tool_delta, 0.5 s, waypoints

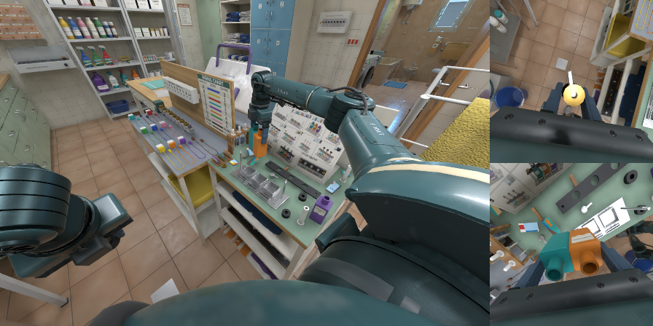R 57 355 605, -1 100 -1, 37 0 -93, 95. L -264 312 142, -31 91 28, 67 0 74, 33. Base. Head -36 40. Camera 573, 0 65 76, 100 0 0

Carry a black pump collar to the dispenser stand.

R533495572501500558496 L500500500500500500491
